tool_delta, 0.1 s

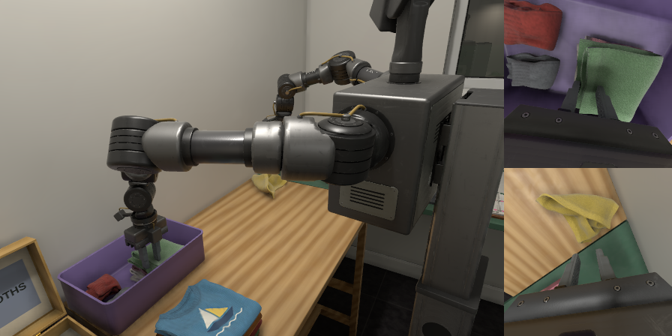R 111 476 1429, -8 99 11, -59 -14 79, 31. L -314 587 785, -1 100 -2, 56 2 83, 31. Base. Camera 662, -2 37 93, 100 4 0

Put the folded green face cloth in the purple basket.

R500500500 L500504501499500500499
